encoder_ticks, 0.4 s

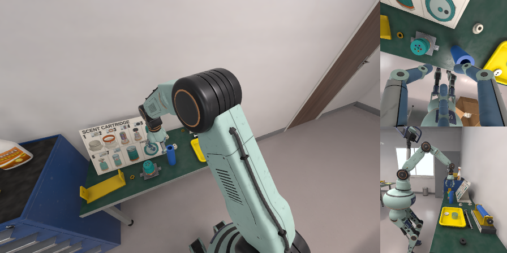R joints -12 28 93 -2 52 122, 505 108 213, 0 0 -100, -32 -95 0, 48, tips 0 -33 146, 28 15 145, -27 16 146. Torso joints 271. Base. Camera 46 170 776, 64 -35 -68, -48 -88 0
1912,2362,3102,2023,2638,3433,48,0,-33,146,28,15,145,-27,16,146,271,0,0,2048

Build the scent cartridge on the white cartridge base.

2052,2326,3188,2046,2587,3116,51,0,-34,147,29,17,146,-29,17,147,271,0,0,2048
